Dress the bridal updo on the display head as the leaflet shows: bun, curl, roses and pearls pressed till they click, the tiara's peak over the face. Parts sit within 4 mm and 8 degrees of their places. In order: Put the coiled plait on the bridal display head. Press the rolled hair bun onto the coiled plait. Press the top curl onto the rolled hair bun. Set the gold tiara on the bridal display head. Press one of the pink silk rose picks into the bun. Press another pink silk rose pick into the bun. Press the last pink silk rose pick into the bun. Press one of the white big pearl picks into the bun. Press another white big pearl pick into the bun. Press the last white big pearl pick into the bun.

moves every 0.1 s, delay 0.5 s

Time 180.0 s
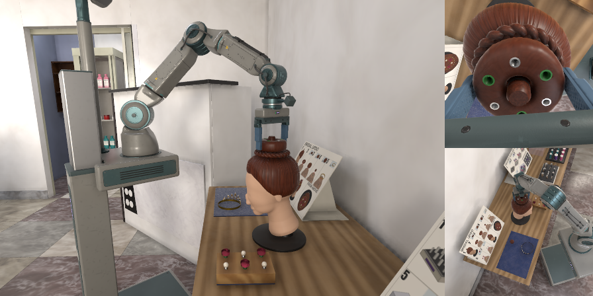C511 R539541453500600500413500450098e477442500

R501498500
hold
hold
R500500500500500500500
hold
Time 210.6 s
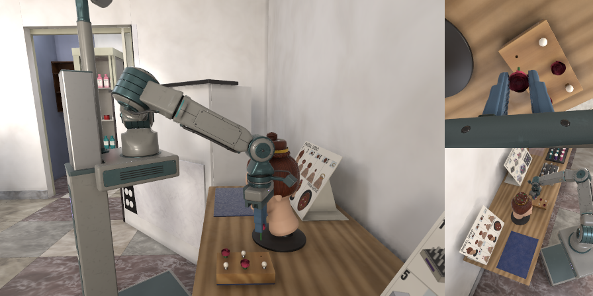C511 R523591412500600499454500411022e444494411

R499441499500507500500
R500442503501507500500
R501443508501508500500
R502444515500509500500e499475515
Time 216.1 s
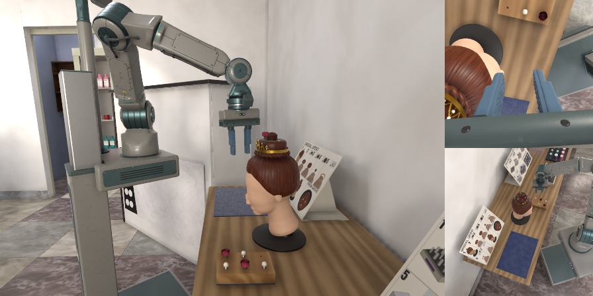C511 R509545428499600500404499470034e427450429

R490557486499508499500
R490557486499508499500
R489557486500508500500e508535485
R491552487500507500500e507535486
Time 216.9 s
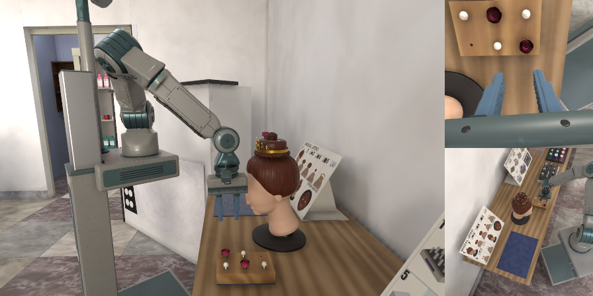C511 R498593415500600500400500495034e433475414

hold
R500500500500501500500
hold
hold
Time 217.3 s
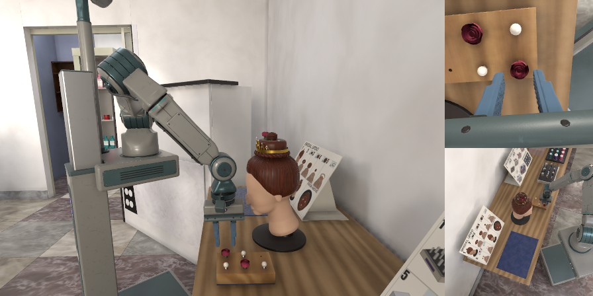C511 R497606414500600500400500498034e436483412

R500507500500500500503
R500515500
R500519500
R500517500
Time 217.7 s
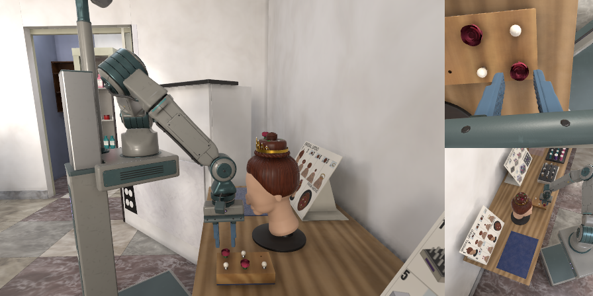C511 R497606413500600500400500499034e436483412

R499510501
hold
R500500500
hold
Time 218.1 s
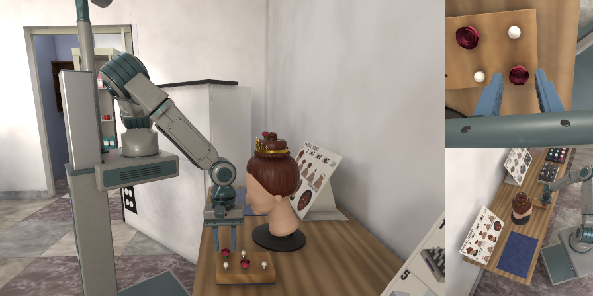C511 R497610413500600500400500499037e437485411

hold
R500500500500500500463
hold
hold
hold
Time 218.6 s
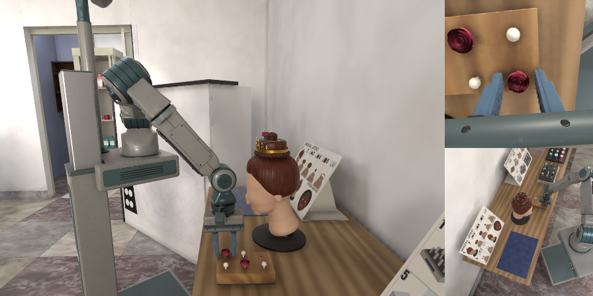C511 R497614413500600500400500499037e438488411

hold
hold
R499488500
R499474501
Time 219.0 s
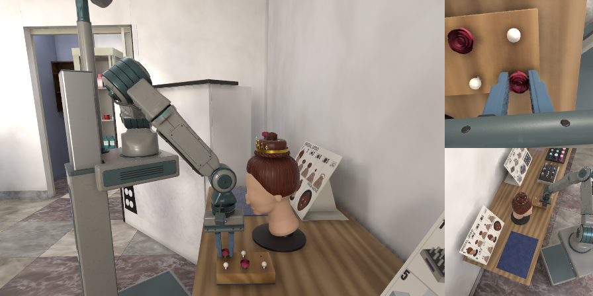C511 R497614413500600500400500499022e438488411

R501457501
R502447503500502500500
R506441506500504500500e486463512
R508441509501506500500
R510442510501507500500
R510442509501508500500
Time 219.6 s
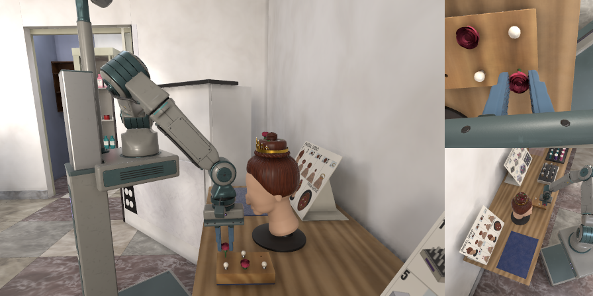C511 R497607414500600500400500499022e437485411

R510441510500507500500
R510441510500507501500
R510442510500507501500
R510442510501507500500
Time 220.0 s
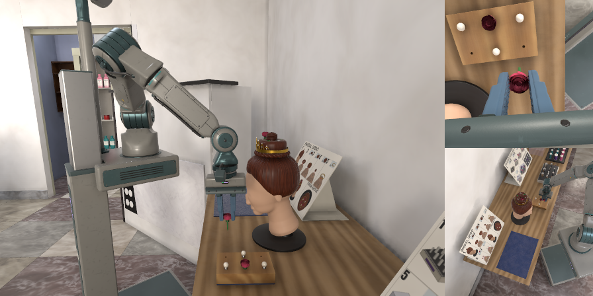C511 R500581416500600500400500507022e431466418

R510442511501507500500
R511442512501508500500
R516445515500508500500
R521449519500509500500
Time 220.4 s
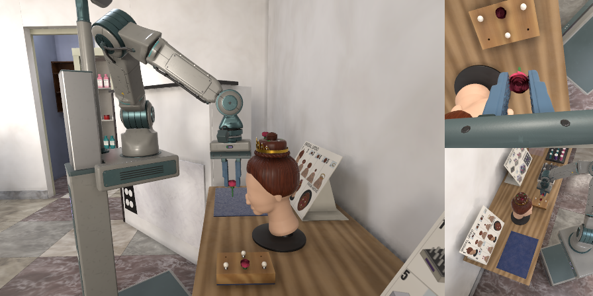C511 R504557420500600499401500517022e428453426

R528456526500509500500
R533463531501509500500
R538474536501509500500
R540485538501509500500
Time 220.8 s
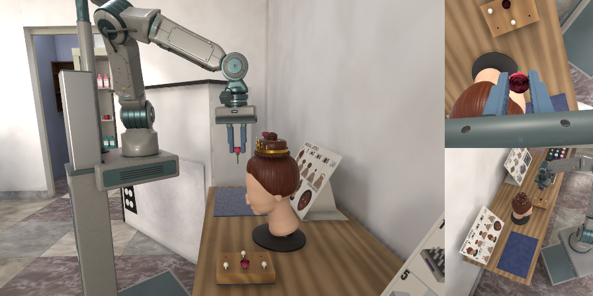C511 R508537424500600500404500526022e427446433

R536501534500507500500
R529513526500505500500
R516513514
R506505505500501499500
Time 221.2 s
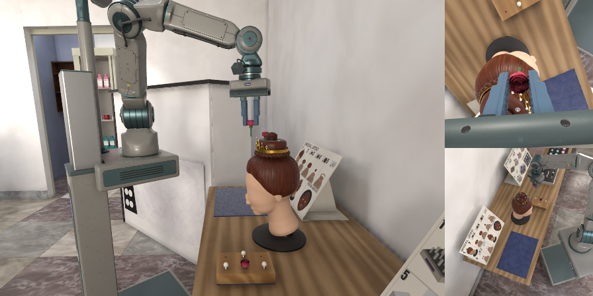C511 R520520434500600500408500538022e433440441

hold
hold
hold
R500507499
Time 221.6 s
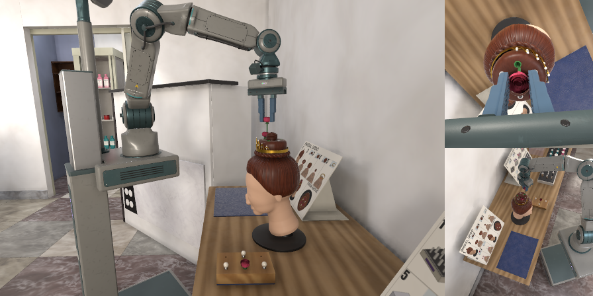C511 R533521446499600500411499546022e446442445

R499514500
R499517500
R500515500
R500516500
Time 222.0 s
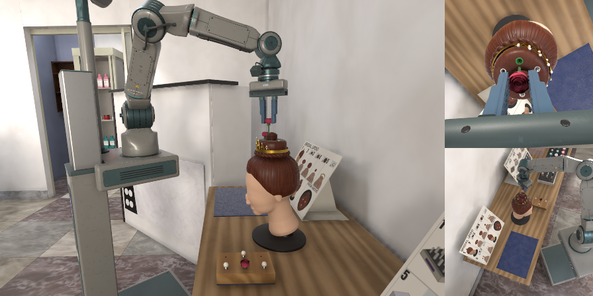C511 R534521447500600500412500547022e447443445

R500519500
R500519500
R500514500
hold
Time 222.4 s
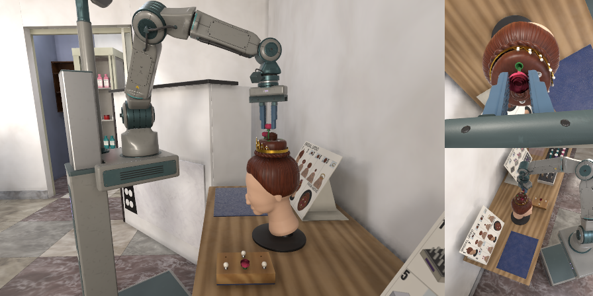C511 R534527446500600500412500547022e448444443

R499500500
hold
hold
R499500500501501500512
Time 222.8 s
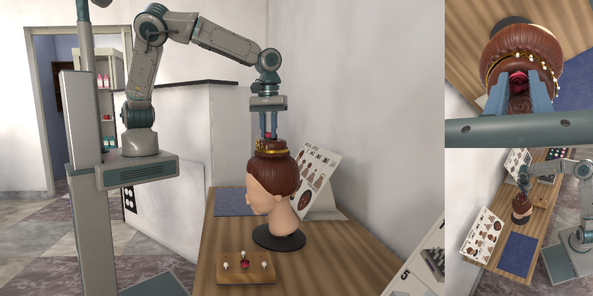C511 R534533446500600500412500547022e450446442

hold
R499499500500500500500
R500499500
R500493500
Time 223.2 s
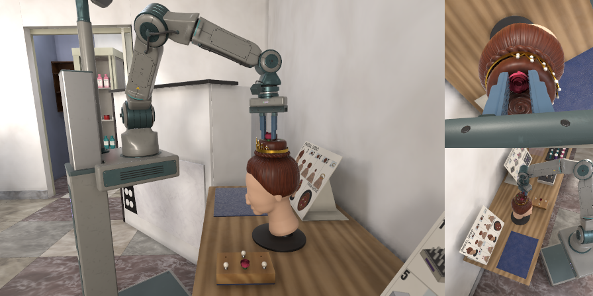C511 R534534446500600500412500547022e450446442

R500482500
R496478491500497500500
R488485475500491500500
R481502461499486500500
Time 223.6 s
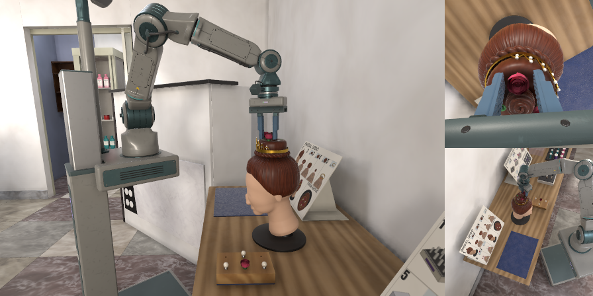C511 R533534446500600500412500547034e450446442

R479519455499482500500
R481535460499480500500
R485546467500481500500
R487552472500482500500
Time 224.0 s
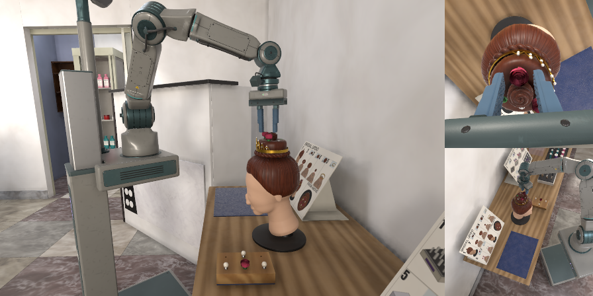C511 R532528445500600500410500544034e448445443

R488554475499482500500
R489554476499482500500e498533475
R489554476499483500500e498534476
R489554476499483500500e498535477
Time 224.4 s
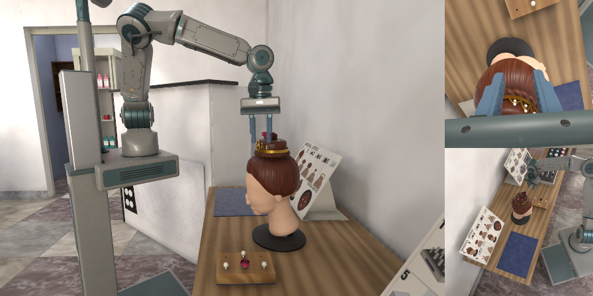C511 R524536428500600500402500520034e441449434

R488554476499482500500
R489554477499482500500
R488554476499483500500
R489554476499483500500
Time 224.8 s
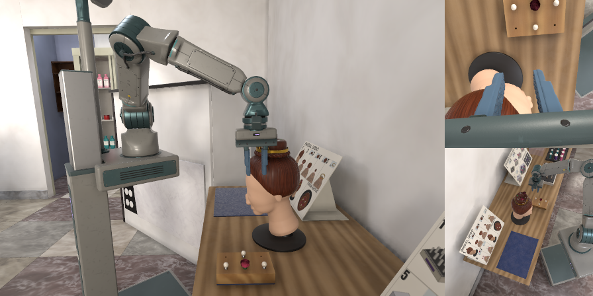C511 R520558418500600500400500495034e439460424

R489554476499483500500
R491550480499485500500
R494542487499491500500
R497529494500496500500
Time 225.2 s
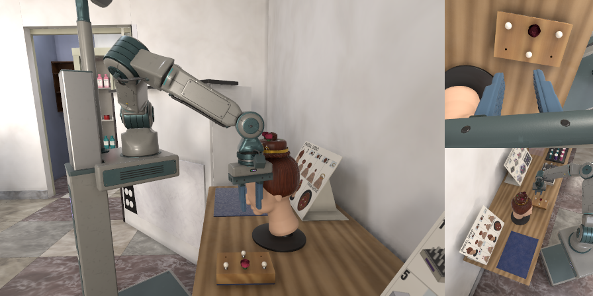C511 R515580409500600500404500471034e438475415

hold
hold
R500499501
hold
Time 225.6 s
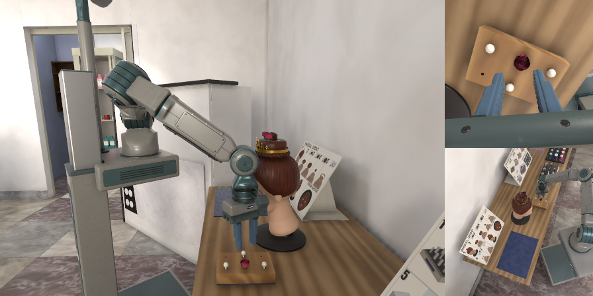C511 R510603400499600500414500450034e438493409

R500500500
hold
R500504501499500500503
R500511502
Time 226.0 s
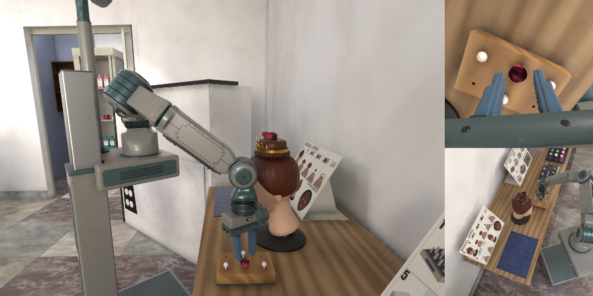C511 R510606400499600500414500449034e439496409

R499517503
R499518502
R500514501
R501507500
hold
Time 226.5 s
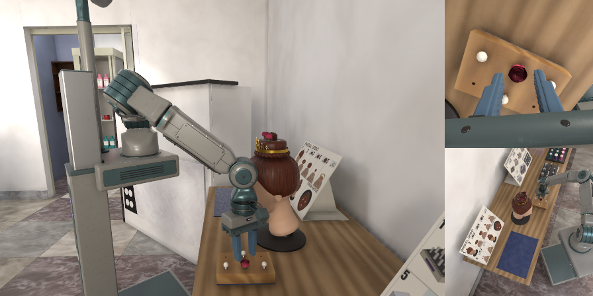C511 R510607400499600500414499449037e439496409

hold
hold
R500500500500500499463
hold
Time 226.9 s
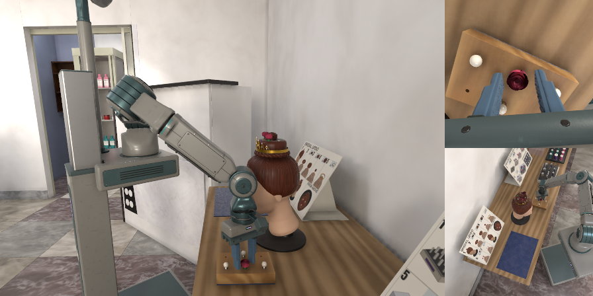C511 R510613401499600500414499449037e441500409

hold
hold
hold
hold
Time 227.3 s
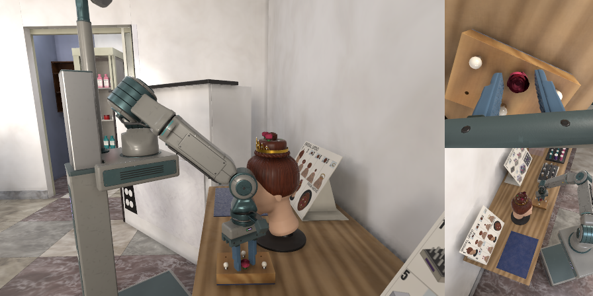C511 R510614401500600499414500449026e441500409

R499488500
R500474501
R501457503500498501500e491475502
R504449508500495501500
R508445514500491500500
R513445520500487500500
R515446523500484500500
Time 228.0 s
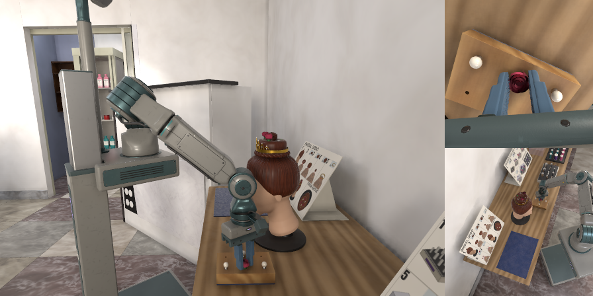C511 R510613401500600500414500449022e440499409

R515447524500484501500
R514447523500484501500
R514447524501484500500
R515447524501484500500
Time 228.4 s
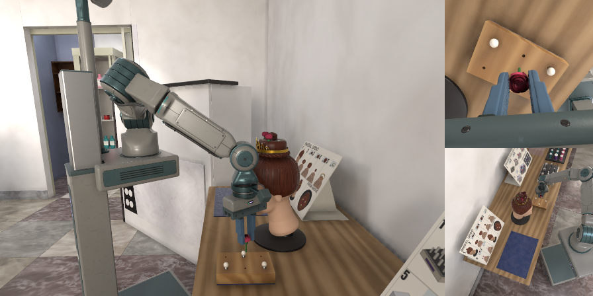C511 R512594403500600499418500443022e437487411

R515447524500484500500
R515447524499484500500
R514447523500484500500
R514447523500485501500
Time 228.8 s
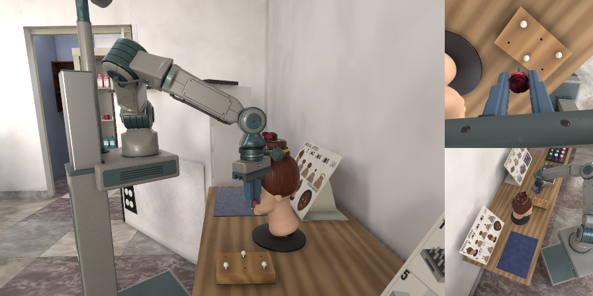C511 R518569413500600499434499425022e438473416

R514447523500484501500
R515448524500484500500
R515449525500484500500
R518453529500484500500
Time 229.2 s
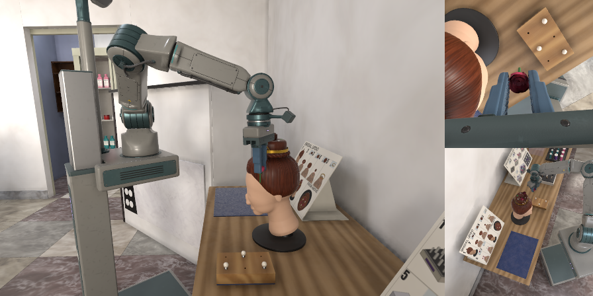C511 R524551422500600500450500413022e439466420

R523460535499483500500
R527473542500482500500
R529488545500483500500
R523514535500489500500
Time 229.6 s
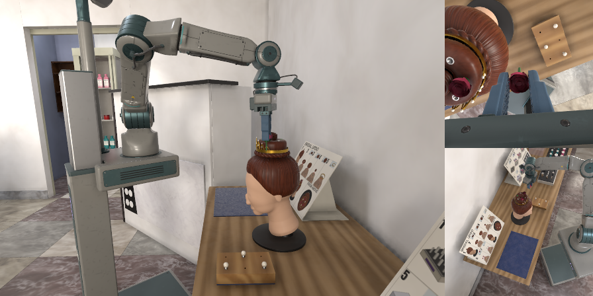C511 R530529431500600500470500404022e442459426

R514533521
R505529508
R502512502
R500501501
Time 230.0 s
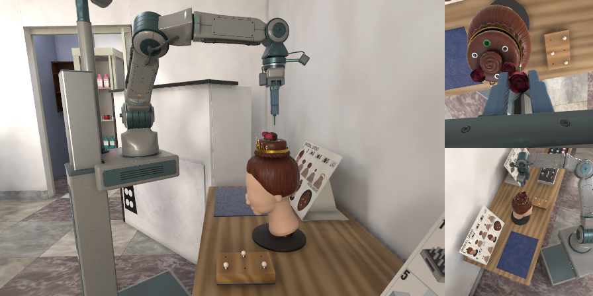C511 R541512446500600500497500400022e455456435

hold
hold
R499507500
R499514501
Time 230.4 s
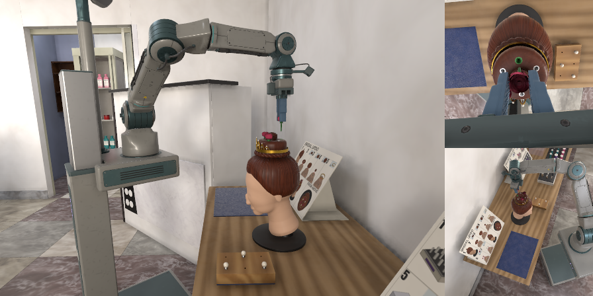C511 R546521454500600500504500400022e459460435

R499517500
R500515500
R500517500
R500519500
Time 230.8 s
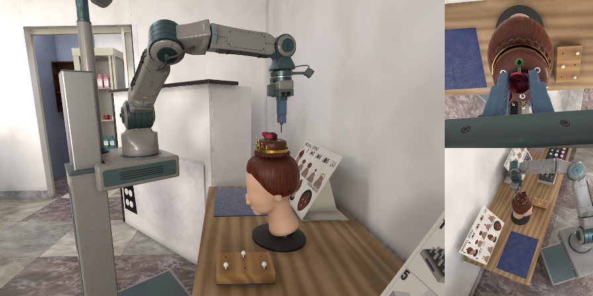C511 R546522454500600500503500400022e459460434

R501519500
R500514500
R500506500
R499501501
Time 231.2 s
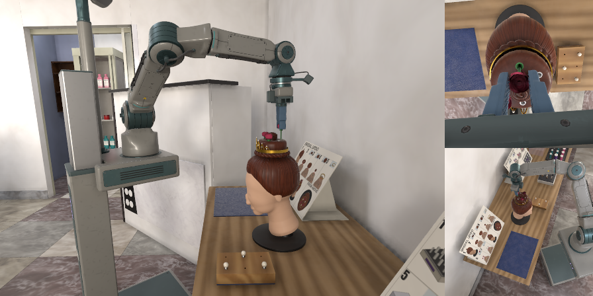C511 R546528454500600500503500400022e460463433

hold
hold
R500500500
hold
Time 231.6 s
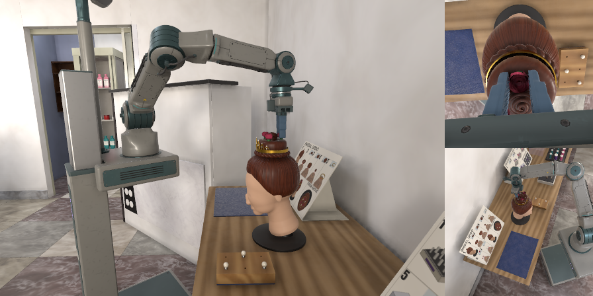C511 R546534454500600500503500400022e460464432

hold
hold
R500500500500500500512
hold
hold
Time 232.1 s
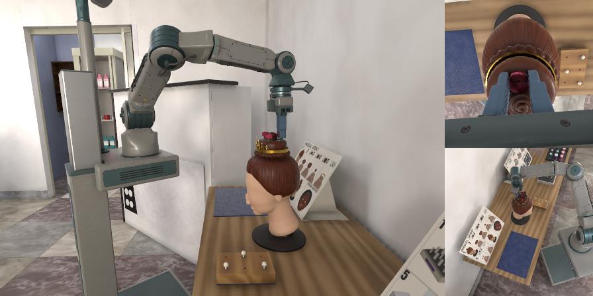C511 R546534454500600500503500400022e460465432

hold
R500496500
R499486501
R495478497
R487475486500502500500
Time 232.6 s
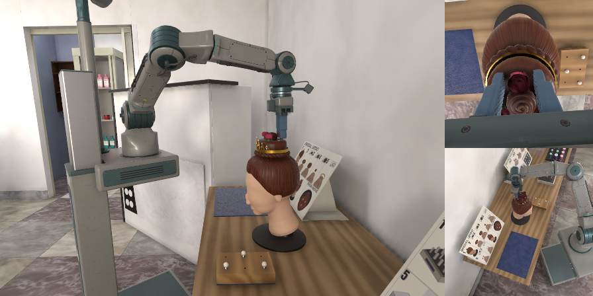C511 R546534454500600500503500400034e461465432

R478481474500504500500
R469492463500506500500
R465503458500507500500
R464512457500508500500
R465518458500508500500
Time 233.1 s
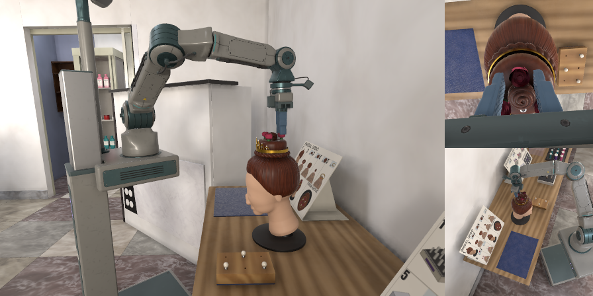C511 R545528453500600500503500400034e458461432

R467525460500509500500
R469531463500509500500
R473538467500509500500
R477543472500509501500
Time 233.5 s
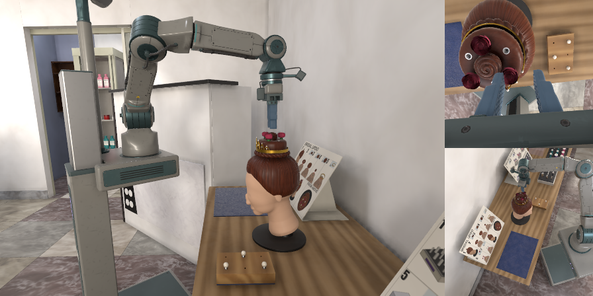C511 R532526439500600500495500400034e443459426

R482549477500509501500
R486552482500508500500
R490555487500508500500
R493556491499508500500
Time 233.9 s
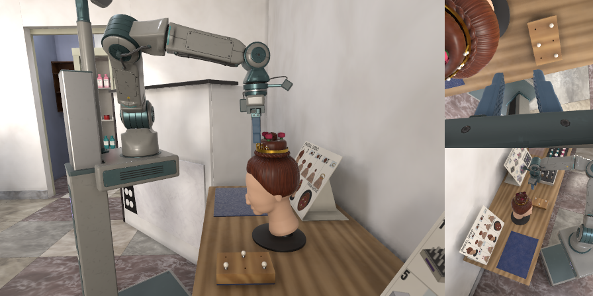C511 R520535425500600500484500401034e433461422

R497557496500507500500
R498557498500507500500
R499557499500507500500e511532490
R500557499500507500500
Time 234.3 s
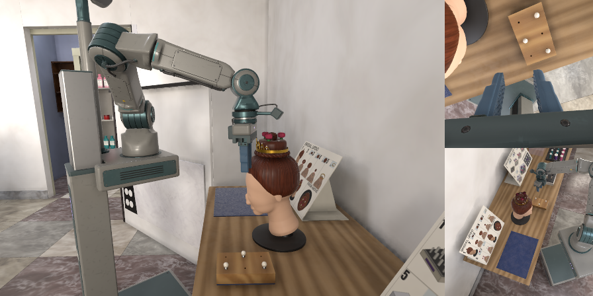C511 R512554416500600500472500404034e428468417

R501557500500506499500
R501553500500506499500
R500544500500505500500
R500531500500504500500
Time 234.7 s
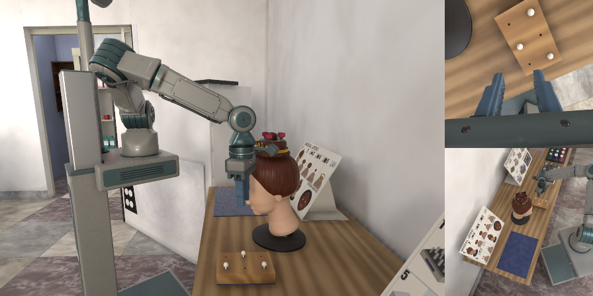C511 R510577413499600500462500407034e431478412

R500516500
hold
hold
hold
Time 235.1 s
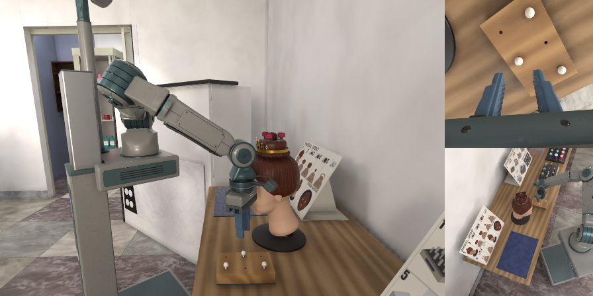C511 R510599413500600500454500411034e436491409

hold
R500506500499500500494
R500513499
R501517500500500500500
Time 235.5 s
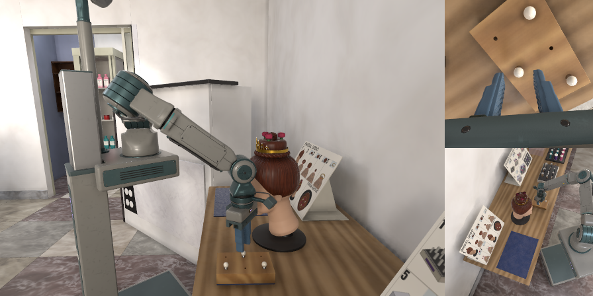C511 R510608413500600500451500413034e439496409

R501514499e500514498
R501509500e500508499
Re499505499
hold
hold
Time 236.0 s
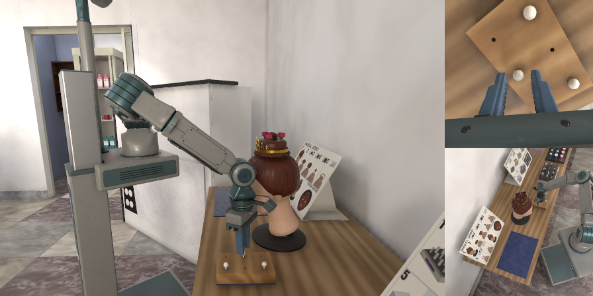C511 R510611413500600500451499413028e440498409

hold
R500500500500500500472
hold
hold
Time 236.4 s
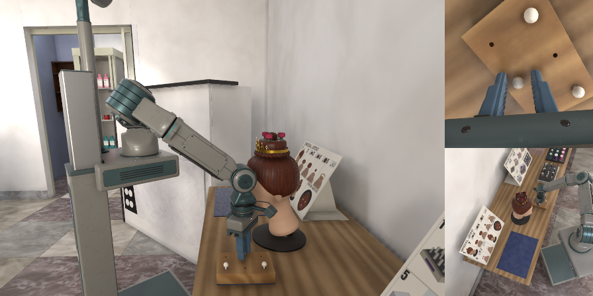C511 R511614413500600500451500413028e440502408

hold
hold
hold
R500488500
